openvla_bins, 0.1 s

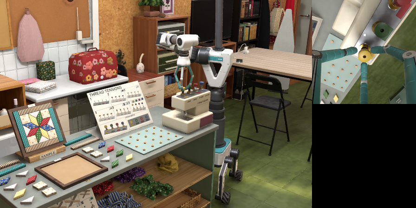R 166 -97 2401, -1 95 32, 73 22 -64, 33, tips 0 -23 199, 20 11 199, -20 12 200. Base. Camera 1717, 1 -95 -32

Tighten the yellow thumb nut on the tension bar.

129 127 128 128 128 128 41 128 131 129 125 127 128 131 126 128 128 128 128
